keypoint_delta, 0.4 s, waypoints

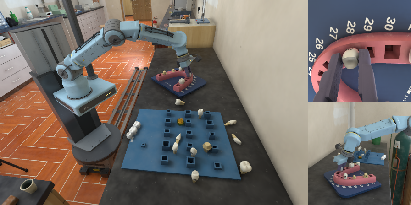R 175 426 812, 30 94 -17, -50 1 -87, 23. Camera 491, -4 61 79, 100 6 0

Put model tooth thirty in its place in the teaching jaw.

R500498499505500510493500491
